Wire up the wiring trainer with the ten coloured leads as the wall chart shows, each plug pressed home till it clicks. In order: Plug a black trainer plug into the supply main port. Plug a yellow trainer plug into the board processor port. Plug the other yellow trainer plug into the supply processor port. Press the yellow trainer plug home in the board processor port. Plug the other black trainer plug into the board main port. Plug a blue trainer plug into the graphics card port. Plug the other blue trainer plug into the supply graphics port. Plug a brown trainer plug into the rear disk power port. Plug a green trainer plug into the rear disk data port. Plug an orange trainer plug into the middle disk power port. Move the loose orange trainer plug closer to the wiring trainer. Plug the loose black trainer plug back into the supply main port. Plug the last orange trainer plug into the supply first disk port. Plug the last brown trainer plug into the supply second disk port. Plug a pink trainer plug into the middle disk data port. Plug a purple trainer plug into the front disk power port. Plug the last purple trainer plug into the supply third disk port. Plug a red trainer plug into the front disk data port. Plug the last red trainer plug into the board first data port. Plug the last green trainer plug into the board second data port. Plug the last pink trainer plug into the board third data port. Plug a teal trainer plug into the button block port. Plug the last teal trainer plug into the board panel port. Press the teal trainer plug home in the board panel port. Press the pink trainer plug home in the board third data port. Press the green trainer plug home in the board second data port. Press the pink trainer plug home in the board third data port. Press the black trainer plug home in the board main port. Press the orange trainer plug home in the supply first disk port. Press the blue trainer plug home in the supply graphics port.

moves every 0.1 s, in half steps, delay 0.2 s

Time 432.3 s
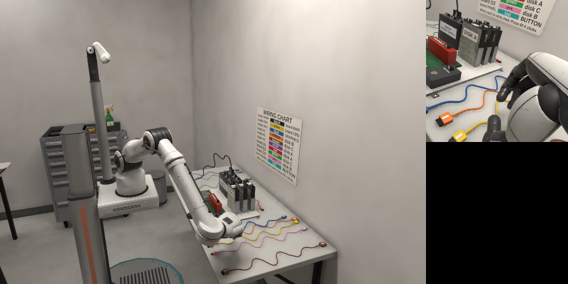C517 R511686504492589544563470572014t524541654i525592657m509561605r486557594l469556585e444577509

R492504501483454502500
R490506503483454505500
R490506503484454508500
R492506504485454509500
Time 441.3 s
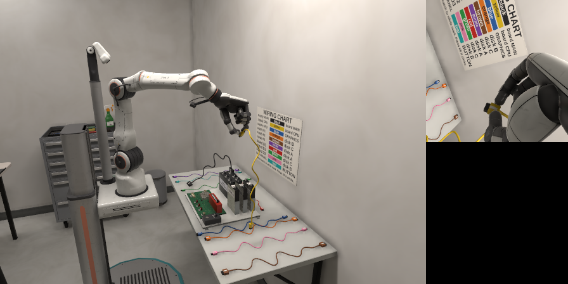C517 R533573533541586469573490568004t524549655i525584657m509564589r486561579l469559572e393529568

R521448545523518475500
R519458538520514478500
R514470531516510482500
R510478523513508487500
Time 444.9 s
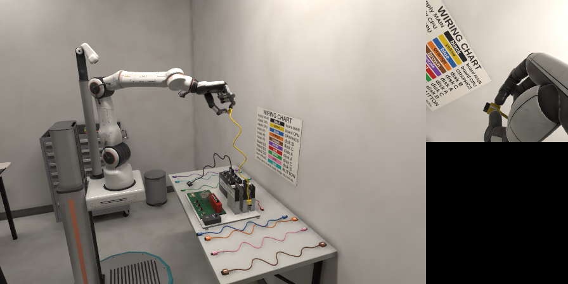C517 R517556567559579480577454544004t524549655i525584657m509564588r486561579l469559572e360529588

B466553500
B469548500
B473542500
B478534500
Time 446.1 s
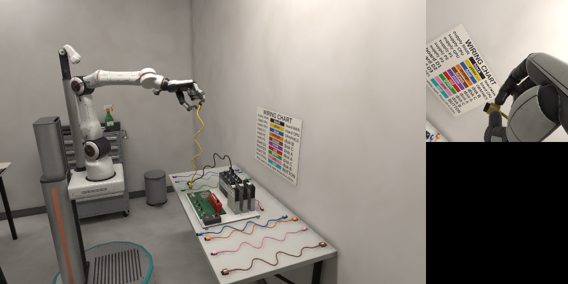C517 R482556594559578480577454544004t524549655i525584657m509564588r486561579l469559572e322529617

hold
hold
R499498502501500498500
R503490512507504495500
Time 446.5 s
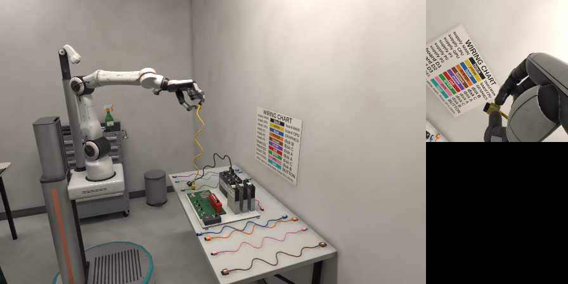C517 R482556594559578480577454544004t524549655i525584657m509564588r486561579l469559572e322529617

R507480523513508490500
R510472539521510486500t502510495i502492496m500500501
R511468550529512482500t502511494i502490495
R511466560535514479500t502513493i502488494
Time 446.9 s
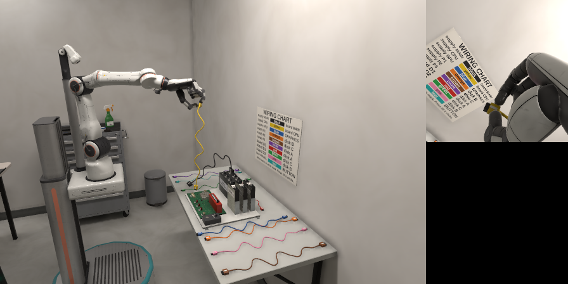C517 R483553597562577483576447538004t524549655i525584657m509564588r486561579l469559572e320530617

R510468564539516480500t502515493i502487493
R508472570542514480500t502516492i503485492
R506476573542512482500t502518491i503484491
R500482577544512484500
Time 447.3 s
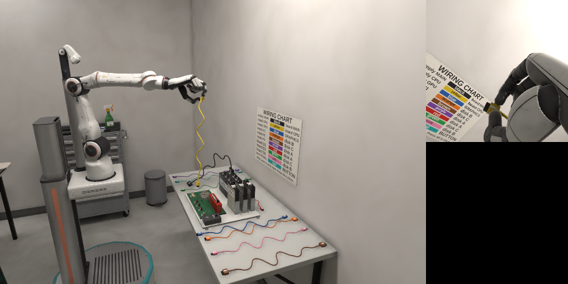C517 R486546611571571496571430512004t525549655i525584657m509564589r486561579l469559572e316530616

R498486580544512486500
R492492581544510489500
R488498583545508492500
R482506583545508495500
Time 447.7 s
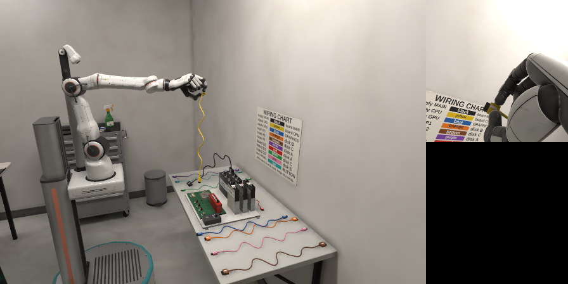C517 R486543628578561511562424482004t525549655i525584657m509564589r486561579l469559572e313531613

R480512583544508496500
R477518584542506498500
R474524584543506501500
R470528583542506502500
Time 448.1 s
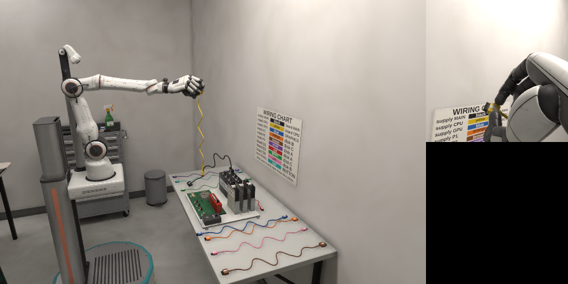C517 R483543645582553523557431456004t525549655i525584657m509564589r486561579l469559572e313531608

R466534585537508504500
R463538585535508507500
R461542584534508509500
R458544582534510509500
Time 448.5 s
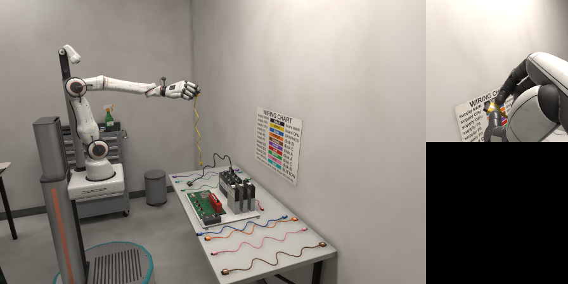C517 R475550666583544534554452431004t525549655i525584657m509564589r486561579l469559572e318530606

R458546579531510509500
R457548576525510510500
R461544566523512510500
R468538554519510508500
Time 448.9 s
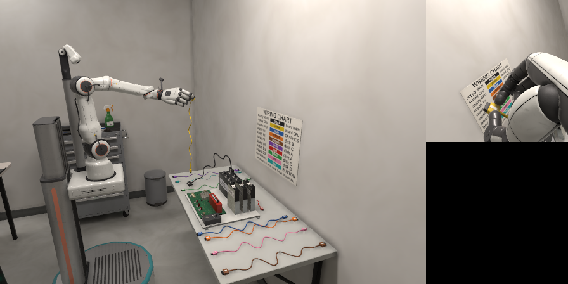C517 R465559683584540537549474417004t525549655i525584657m509564589r486561579l469559572e326529608

R477528538513508506500
R485520522506504505500
R493512512503502502500
R497508508503502502500t501516492i503485492m500500499
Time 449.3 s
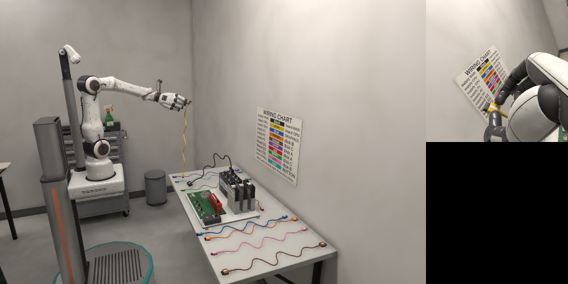C517 R459566693585539535543486411004t525549655i525584657m509564589r486561579l469559572e332529615

R498506503503502502500t500511494i502490495
Rt500509495i502492496
Rt500509496
Ri501492496
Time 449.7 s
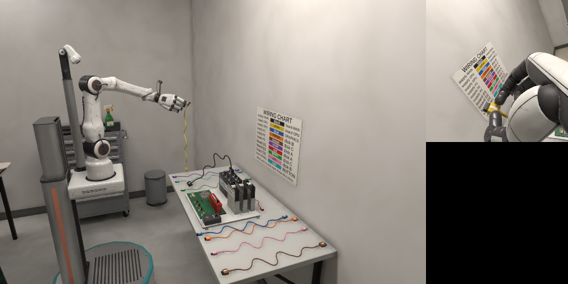C517 R458569696585540534541489410004t524549655i525584657m509564589r486561579l469559572e334529618

hold
hold
hold
hold
